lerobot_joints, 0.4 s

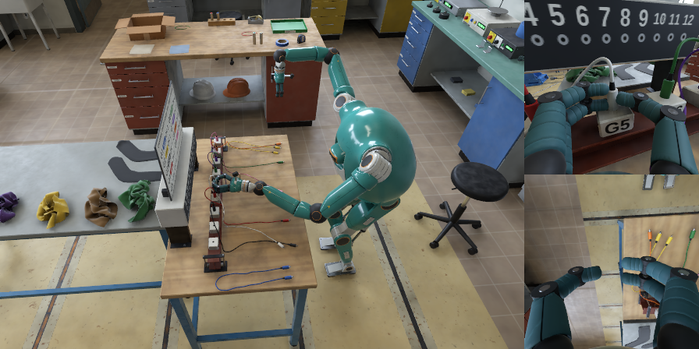R joints 64 117 -34 101 114 -94 -76, 392 -493 259, 1 0 -100, 1 100 0, 24, tips 0 -21 129, 12 20 130, -12 20 131. L joints 61 20 -25 73 -29 -20 146, 774 65 129, 96 -28 0, -28 -96 -9, 7, tips 0 13 129, 12 -11 130, -12 -10 130. Torso joints 416. Base. Camera 613 1219 1300, -5 -71 -70, -100 8 -1
{"right_j1.pos": 64.2, "right_j2.pos": 116.9, "right_j3.pos": -34.1, "right_j4.pos": 100.6, "right_j5.pos": 114.4, "right_j6.pos": -93.6, "right_j7.pos": -76.4, "right_grip.pos": 19, "right_thumb_x.pos": 0.0, "right_thumb_y.pos": -21.4, "right_thumb_z.pos": 129.5, "right_index_x.pos": 11.5, "right_index_y.pos": 20.3, "right_index_z.pos": 130.2, "right_middle_x.pos": -11.5, "right_middle_y.pos": 20.1, "right_middle_z.pos": 130.5, "left_j1.pos": 61.5, "left_j2.pos": 20.5, "left_j3.pos": -25.3, "left_j4.pos": 73.1, "left_j5.pos": -29.4, "left_j6.pos": -20.5, "left_j7.pos": 146.2, "left_grip.pos": 5, "left_thumb_x.pos": 0.0, "left_thumb_y.pos": 13.4, "left_thumb_z.pos": 128.8, "left_index_x.pos": 11.5, "left_index_y.pos": -11.1, "left_index_z.pos": 130.0, "left_middle_x.pos": -11.5, "left_middle_y.pos": -9.9, "left_middle_z.pos": 129.6, "t1.pos": 415.7, "forward.pos": 0.0, "left.pos": 0.0, "turn_left.pos": 0.0}

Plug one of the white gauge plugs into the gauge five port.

{"right_j1.pos": 64.4, "right_j2.pos": 116.1, "right_j3.pos": -33.5, "right_j4.pos": 100.1, "right_j5.pos": 113.9, "right_j6.pos": -94.3, "right_j7.pos": -76.2, "right_grip.pos": 19, "right_thumb_x.pos": 0.0, "right_thumb_y.pos": -22.1, "right_thumb_z.pos": 130.0, "right_index_x.pos": 11.5, "right_index_y.pos": 20.9, "right_index_z.pos": 130.3, "right_middle_x.pos": -11.5, "right_middle_y.pos": 20.7, "right_middle_z.pos": 130.6, "left_j1.pos": 61.1, "left_j2.pos": 19.5, "left_j3.pos": -24.6, "left_j4.pos": 71.0, "left_j5.pos": -31.3, "left_j6.pos": -19.4, "left_j7.pos": 146.2, "left_grip.pos": 0, "left_thumb_x.pos": 0.0, "left_thumb_y.pos": -5.3, "left_thumb_z.pos": 116.0, "left_index_x.pos": 11.5, "left_index_y.pos": 5.9, "left_index_z.pos": 120.1, "left_middle_x.pos": -11.5, "left_middle_y.pos": 5.0, "left_middle_z.pos": 120.8, "t1.pos": 414.8, "forward.pos": 0.0, "left.pos": -0.1, "turn_left.pos": 0.0}
